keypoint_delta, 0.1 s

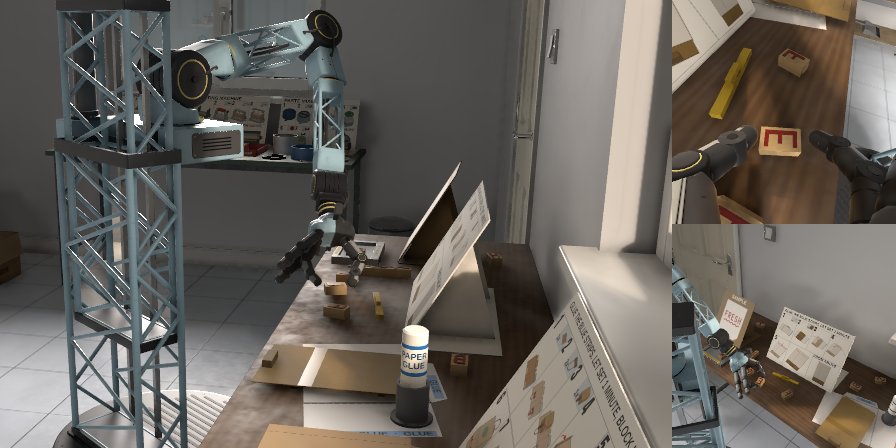R 7 546 1734, 7 64 -77, -99 -6 -14, 58, tips 0 -43 176, 30 124 157, 0 39 178, -30 124 157. Base. Camera 581, 1 23 97, 100 -2 0

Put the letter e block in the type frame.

R501509500495501501504501502t500500500i500500500m500500500r500500500
